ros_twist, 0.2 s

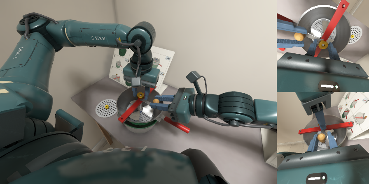R 342 91 192, 7 88 -47, 100 -7 1, 31. L 348 158 191, 1 0 -100, -8 100 0, 37. Base. Camera 101 38 479, 63 33 -70, 47 -88 0

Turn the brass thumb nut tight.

right_twist: {linear: {x: 0.000, y: 0.000, z: 0.000}, angular: {x: 0.00, y: 0.00, z: 0.00}}
right_gripper: {position: 0.031}
left_twist: {linear: {x: 0.000, y: 0.000, z: 0.000}, angular: {x: -0.03, y: 0.00, z: 2.08}}
left_gripper: {position: 0.037}
cmd_vel: {linear: {x: 0.000, y: 0.000}, angular: {z: 0.00}}
